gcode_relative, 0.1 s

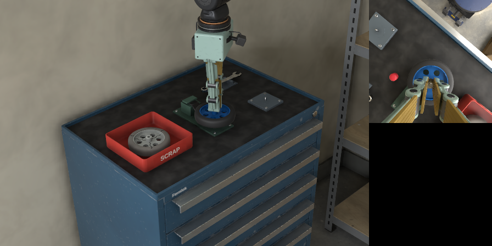R 912 150 85, 0 0 -100, -53 85 0, 12. Camera -209 1211 1001, 65 -54 -54, -66 -75 -3

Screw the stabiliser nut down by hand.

G91 G1 X0.0 Y0.0 Z0.0 A0.0 B0.0 C-1.8 S22.2
